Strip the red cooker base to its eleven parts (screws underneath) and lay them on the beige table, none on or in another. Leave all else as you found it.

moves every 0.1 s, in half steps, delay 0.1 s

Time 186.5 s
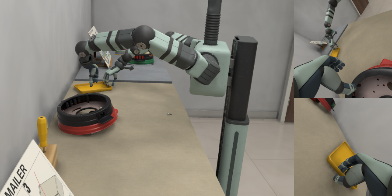C519 R447648726490599494415488449017t513522604i517552606m504552605r489553602e537575740 L439611612500600500487500401057t513495604i517426605m503426606r489426602e499547559

Rt500504500m500499500r500495500
Rt500504500i500501500r500494500
Rt500504500m500502500r500496500
Rt499504500r500500499
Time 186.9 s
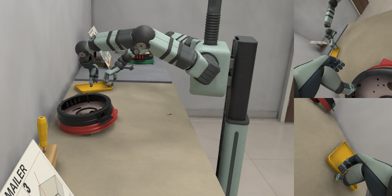C519 R447648726490599494415488448012t513527604i517553606m504550605r489547603e537575740 L439611612500600500487500401057t513495604i517426605m503426606r489426602e499547559

Rt499504500
Rt500504500i500501500
Rt500504500
Rt500504500
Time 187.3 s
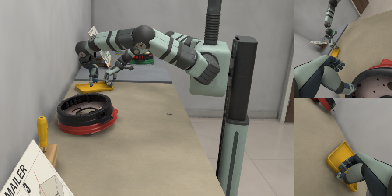C519 R447648726490599494415488448008t513532604i517554605m504551606r489547602e537575740 L439611613500600500487500401057t513495604i517426605m503426606r489426602e499547559

Rt500502500i500501500m500499500r500501500
Rt501505498i500497499m500498499r501500500
Rt502512494i500493498m500495498r501499500
Rt502519491i500489497m500494497r501498499
hold
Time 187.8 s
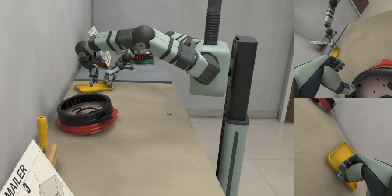C519 R447648726490599494415488449002t513536603i517552604m504549605r490548602e537575740 L439611613500600500487500401057t513495604i517426605m503426606r489426602e499547559

Rt501514494m500494498r500497499
hold
Ri499493498
Rt501514493
R510496489500504500500t501515493i499492497m501494497
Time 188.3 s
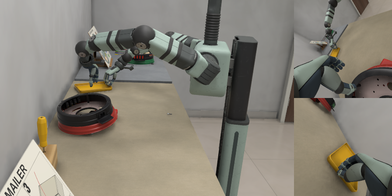C519 R447648726490599494415488448000t513538603i517549604m503548605r490548602e537575740 L439611613500600500487500401057t513495604i517426605m503426606r489426602e499547559

R525492468502508499500
R539490451502510499500
R549494439501514497500
R552498433501516497500
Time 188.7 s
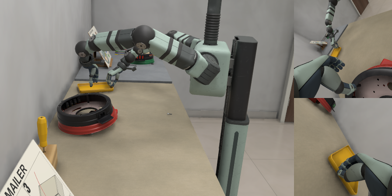C519 R453647718490599495412489454000t514539603i517550604m504548605r490546601e541573743 L439611613500600500487500401057t513495604i517426605m503426606r489426602e499547559

R551498431501514497500
R551500431501514497500
R551500431501514497500
R551500434501514497500
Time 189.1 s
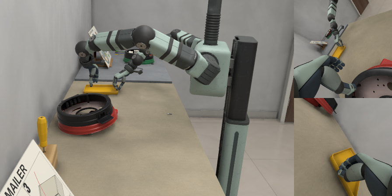C519 R464647703491600497407491464000t514539603i516551604m504547604r490546601e546572745 L439611612500600500487500401057t513495604i517426605m503426606r489426602e499547559

R549498435501514497500e491500495
R548498433500514496500t499513493i501490496
R547500436500514496500
R545500437501514497500
